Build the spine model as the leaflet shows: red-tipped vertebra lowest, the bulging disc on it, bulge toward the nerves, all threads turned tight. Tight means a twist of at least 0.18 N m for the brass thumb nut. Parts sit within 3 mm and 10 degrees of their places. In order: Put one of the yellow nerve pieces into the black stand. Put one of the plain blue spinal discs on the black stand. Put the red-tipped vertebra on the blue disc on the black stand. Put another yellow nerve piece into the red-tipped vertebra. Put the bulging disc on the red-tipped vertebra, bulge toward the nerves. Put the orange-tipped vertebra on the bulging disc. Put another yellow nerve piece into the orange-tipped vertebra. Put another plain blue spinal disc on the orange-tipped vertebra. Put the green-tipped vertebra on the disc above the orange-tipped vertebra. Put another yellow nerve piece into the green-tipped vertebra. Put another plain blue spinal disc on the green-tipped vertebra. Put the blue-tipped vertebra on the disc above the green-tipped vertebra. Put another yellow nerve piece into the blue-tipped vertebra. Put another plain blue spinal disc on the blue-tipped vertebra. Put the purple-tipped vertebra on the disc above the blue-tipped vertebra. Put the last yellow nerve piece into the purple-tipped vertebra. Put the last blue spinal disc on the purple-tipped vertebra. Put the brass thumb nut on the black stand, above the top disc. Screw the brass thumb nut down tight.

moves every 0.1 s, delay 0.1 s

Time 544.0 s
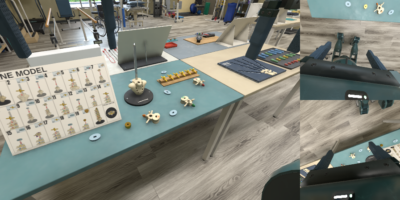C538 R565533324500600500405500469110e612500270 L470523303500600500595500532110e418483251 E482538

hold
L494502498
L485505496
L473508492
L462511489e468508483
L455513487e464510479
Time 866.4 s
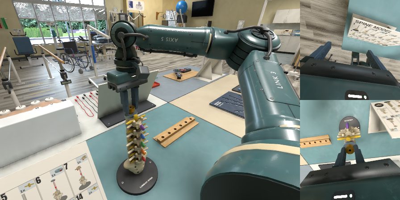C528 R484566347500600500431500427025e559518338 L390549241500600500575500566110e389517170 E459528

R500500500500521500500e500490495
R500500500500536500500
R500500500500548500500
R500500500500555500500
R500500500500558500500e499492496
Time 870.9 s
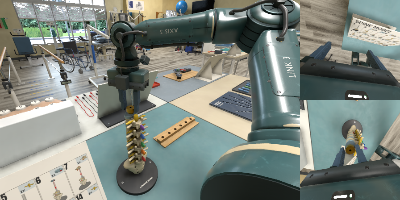C528 R484566347500600500597500477033e558506331 L390549241500600500575500566110e389517170 E459528

R500500501500442500500
R500500500500442500500e501511507
R500501499500442499500
R500501500500442499500
R500500500500442500500e501510505
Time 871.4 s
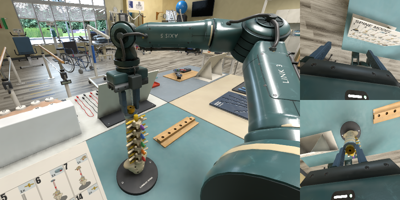C528 R484566347500600500569500572033e558512335 L390549241500600500575500566110e389517170 E459528

R501500500500443500500
R500500500500443500500
R500500500500443500500e500508505
R500500500500442500500
R500500500500442500500
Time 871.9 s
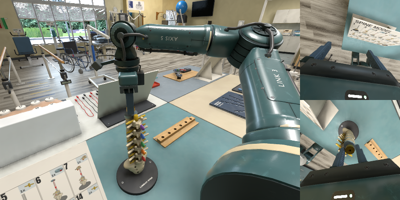C528 R484566347500600500474500597033e558517337 L390549241500600500575500566110e389517170 E459528

R500500500500442500500e500500500
R500500500500442500500
R500500500500442500500e500497498
R500500501500442500500
R500499500500442500500
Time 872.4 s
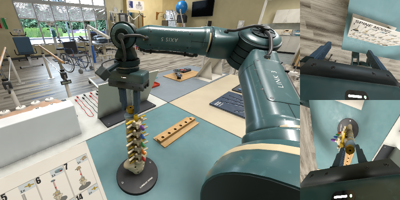C528 R484566347500600500403500526033e559517337 L390549241500600500575500566110e389517170 E459528

R500500500500443499500e500499500
R500500500501444499500
R500500500500450500500
R500501500500461500500
R500500501500478500500
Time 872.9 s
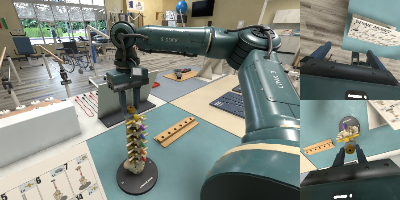C528 R484566347500600500423500436033e559518338 L390549241500600500575500566110e389517170 E459528

R500500500
R500500500500499500500
R500500500500500500494
R500500500
R500500500500500500494
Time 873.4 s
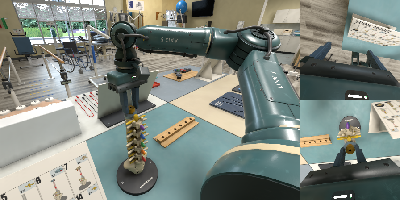C528 R484566347500600500432500427027e559518338 L390549241500600500575500566110e389517170 E459528

R500500500500500500494
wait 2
R500500500500503500494
R500500500500515500500
R500500500500529500500
R500500500500544500500e500497498
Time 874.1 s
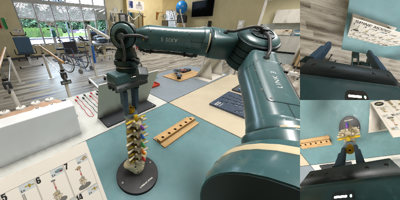C528 R484566347500600500430500429025e558518338 L390549241500600500575500566110e389517170 E459528

R500500500500553500500
R500500500500557500500
R500500500500557501500
R500500500500558501500e501493496
R500500500500558501500
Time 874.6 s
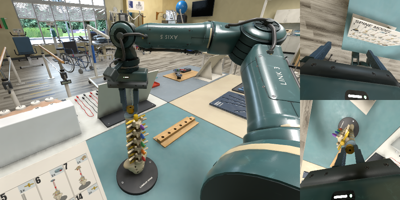C528 R484566347501600500401501517025e558514335 L390549241500600500575500566110e389517170 E459528

R499500500500558501500
R499500500500558501500e499491495
R499500500500558501500
R499500500500557501500
R499500500500557500500e499490493
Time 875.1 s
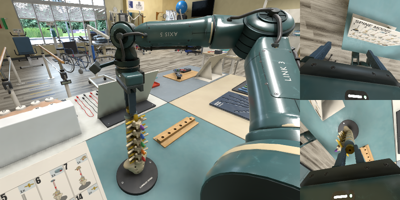C528 R484566347500600500465501593025e558509333 L390549241500600500575500566110e389517170 E459528

R499500500500558500500
R499500500500558500500
R499500501500558500500e497488492
R499500501500558500500e499496497
R499500501501558500500e500497498
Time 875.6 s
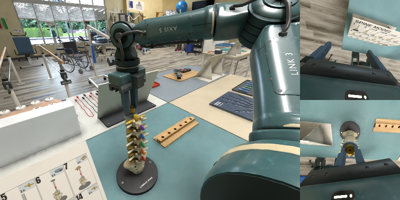C528 R484566347500600499562500578025e557503329 L390549241500600500575500566110e389517170 E459528

R499500501501558500500e500500500
R499500501500558500500e500499500
R499500501500558501500e500501500
R499500501500558500500e500499499
R500500501500558500500e500500500
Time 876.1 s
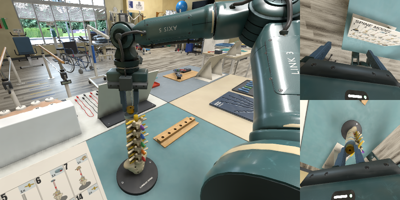C528 R484566347500600499600500496025e557503328 L390549241500600500575500566110e389517170 E459528

R500500501500558500500e501501501
R500500501500557500500e500500500
R500500501500556500500
R500500501500550500500e497490493
R500500501501540500500
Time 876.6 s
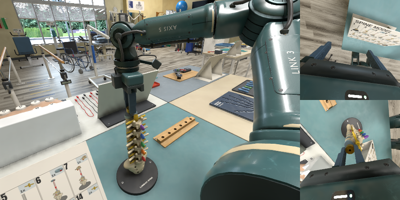C528 R484566347500600500548500412025e556501328 L390549241500600500575500566110e389517170 E459528

R500500501501523500500
hold
hold
R500500500501500500500
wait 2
R500500500500500500510
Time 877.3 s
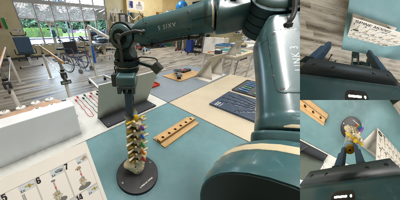C528 R484566347500600500503500400025e555499326 L390549241500600500575500566110e389517170 E459528

R500500500500500500508
hold
hold
R500500500501498500500
R500500500501486500500
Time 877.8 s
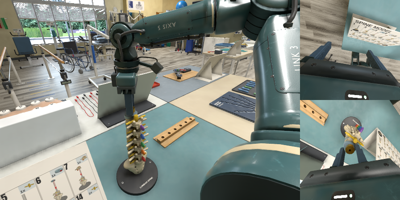C528 R484566347500600500502500400033e555499326 L390549241500600500575500566110e389517170 E459528

R500500500500471500500
R500500501500456500500e505514510
R500501501500448500500
R500500500500444500500
R500500500500442500500e503513509
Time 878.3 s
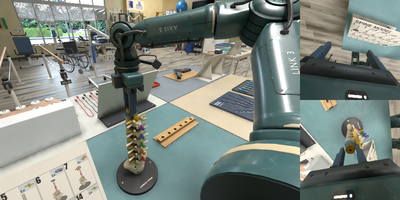C528 R484566347500600500556500417033e557503329 L390549241500600500575500566110e389517170 E459528

R500500500500442499500
R500501501500442500500e502513509
R500500500500442500500
R501500500500443500500e503512507
R500500499501442500500
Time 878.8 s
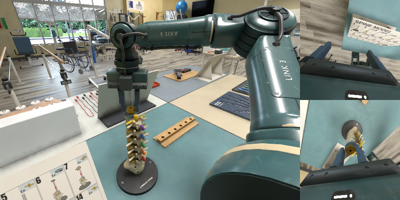C528 R484566347500600499600500496033e558509333 L390549241500600500575500566110e389517170 E459528

R500500500501442500500
R500500500500442500500e500510506
R500500500500443500500
R500501500500442499500
R500500500500442500500e500509505
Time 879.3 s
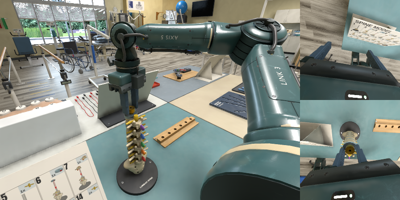C528 R484566347500600500545500589033e559515336 L390549241500600500575500566110e389517170 E459528

R500500500500443500500
R501500500500443500500
R500500500500442500500
R500500500500442499500
R500500500500442500500e498498499
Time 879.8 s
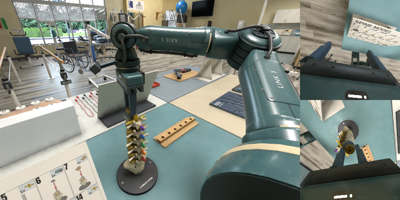C528 R484566347500600500446500584033e559518338 L390549241500600500575500566110e389517170 E459528

R500500500500442500500
R500500500500442500500
R500500500500442500500e500499500
R500500500500442500500
R500499500501444500500
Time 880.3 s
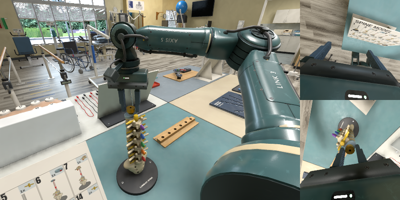C528 R484566347500600500400500496033e559518337 L390549241500600500575500566110e389517170 E459528

R500500500500451499500
R500500500500461500500
R500501500500478500500
R500500500500491500500
hold
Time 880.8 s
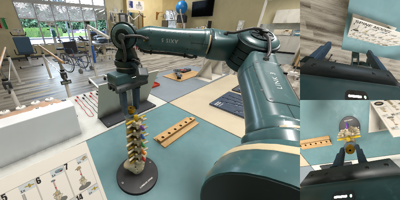C528 R484566347500600500430500428033e559519338 L390549241500600500575500566110e389517170 E459528

R500500500500500500494
hold
R500500500500501500494
hold
R500500501500500500494
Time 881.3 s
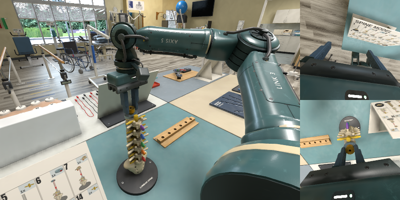C528 R484566347500600500431500427026e559519338 L390549241500600500575500566110e389517170 E459528

hold
R500500501500502500500
R500500501500514500500
R500500501500529500500
R500500501500543500500e500495497
R500500501500553500500
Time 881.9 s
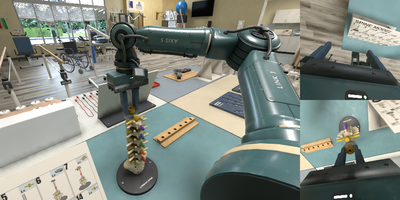C528 R484566347500600500419500442025e558518338 L390549241500600500575500566110e389517170 E459528

R500500501500557500500
R500500500500559500500e500493496
R500500500500559500500
R500500500500558500500
R500500500500557500500e500491495
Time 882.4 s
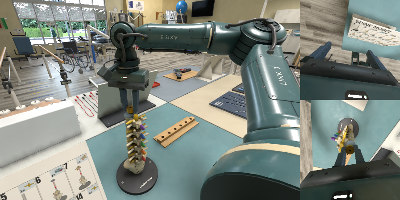C528 R484566347501600500407501537025e558514335 L390549241500600500575500566110e389517170 E459528

R500500500500558501500
R500500500500558501500
R499500500500558500500e499490494
R499500500500558500500
R499500500500558500500
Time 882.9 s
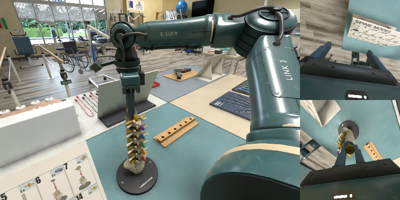C528 R484566347500600499474501597025e558509332 L390549241500600500575500566110e389517170 E459528

R499500500500557500500e498489493
R499500500500557500500
R499500500500558500500e497490493
R499500500500558500500e499495496
R499500501500558500500e501501500
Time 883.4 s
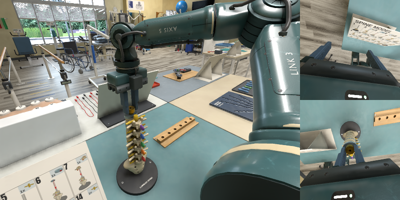C528 R484566347500600500570500571025e557503329 L390549241500600500575500566110e388517170 E459528

R499500501500558500500e500500500
R499500501500558500500e501502501
R499500501500558501500e500499499
R499500501500558501500e501500500
R499500501500558500500e500499500
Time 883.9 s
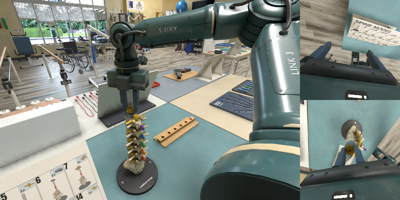C528 R484566347500600500594500466025e557503328 L390549241500600500575500566110e389517170 E459528

R500500501500558500500e501501501
R500500500500556500500
R500500500500549500500e498493495
R499500500500538500500
R499500500500523500500
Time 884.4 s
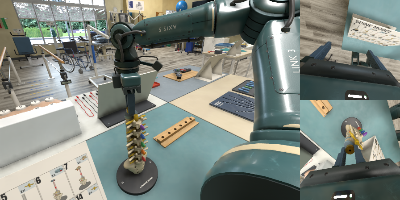C528 R484566347500600500524500403025e556501327 L390549241500600500575500566110e389517170 E459528

hold
hold
hold
R500500500501500500510
R500500500501500500508
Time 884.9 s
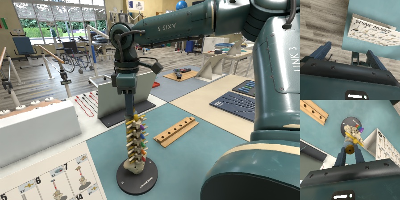C528 R484567347500600500504500400025e555500326 L390549241500600500575500566110e389517170 E459528

R500500500500500500500
hold
R500500500500494500500
R500500500500484500500
R500500500500470500500
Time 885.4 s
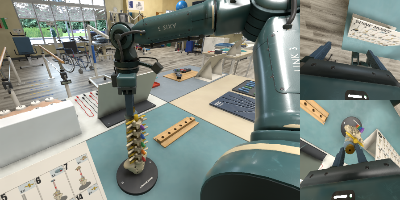C528 R484566347500600500509500400033e556500326 L390549241500600500575500566110e389517170 E459528

R500500501500457500500e504513509
R500500501500449500500
R500501500500446500500
R500500500500445500500e503512509
R500500499500445500500
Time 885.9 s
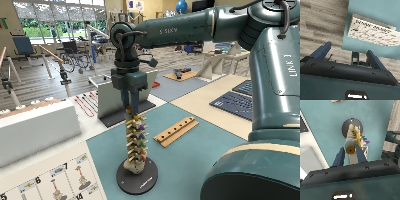C528 R484566347500600500573500432033e557505330 L390549241500600500575500566110e389517170 E459528

R500500500500446500500
R500500500501446500500e502512507
R500500500501445500500
R500501500500445499500
R500500500500446499500e500509506
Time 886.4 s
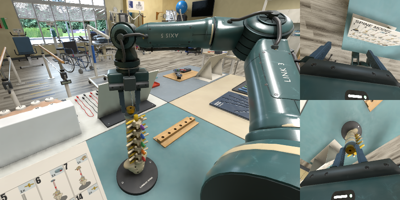C528 R484566347500600500595500533033e558511334 L390549241500600500575500566110e389517170 E459528

R500500500500446500500
R501500500500446500500
R500500500500445500500e501509504
R500500500500451500500
R500500501500461500500
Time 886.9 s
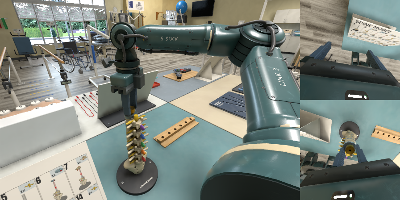C528 R484566347500600500526500596033e559515336 L390549241500600500575500566110e389517170 E459528

R500500500500475500500
R500500500500489500500
hold
hold
R500500500500500500494
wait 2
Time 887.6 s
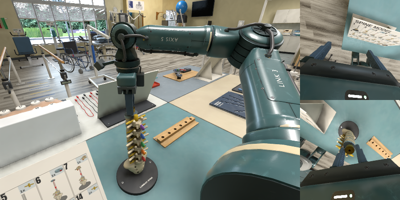C528 R484566347500600500496500600033e559516337 L390549241500600500575500566110e389517170 E459528

hold
hold
hold
R500500500500500500494
hold
R500500501500501500494
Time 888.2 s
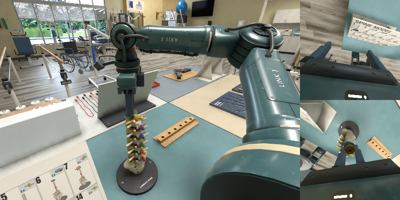C528 R484566347500600500496500600025e559517337 L390549241500600500575500566110e389517170 E459528

hold
R500500501500508500500
R500500501500521500500e500499500
R500500501500536500500
R499500501500549500500
R499500501500557500500e500493496
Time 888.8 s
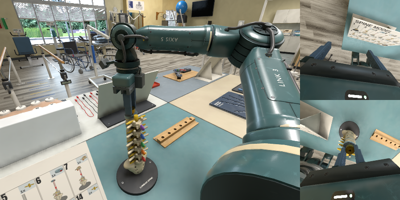C528 R484567347500600500531500595025e559516337 L390549241500600500575500566110e389517170 E459528

R499500501500559500500
R500500501500559500500
R500500501501560500500e500491494
R500500501501555500500
R499500501500546500500
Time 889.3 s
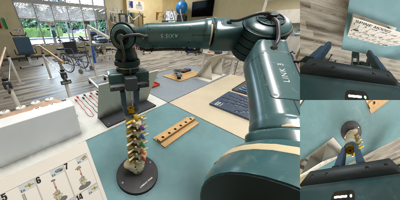C528 R484566347500600500597500523025e558511334 L390549241500600500575500566110e389517170 E459528

R499500501500536500500
R500500501500529500500
R500500501500525500500e500497498
R500500501501524500500
R500500501501523500500
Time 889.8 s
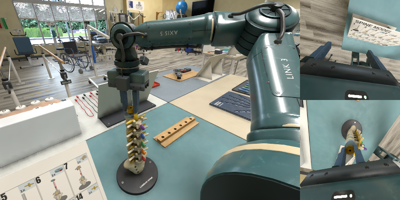C528 R484566347500600500594500467025e558508332 L390549241500600500575500566110e389517170 E459528

R499500501500523500500
R499500501500523501500
R500500501500523501500
R500500501500519500500e500498499
hold
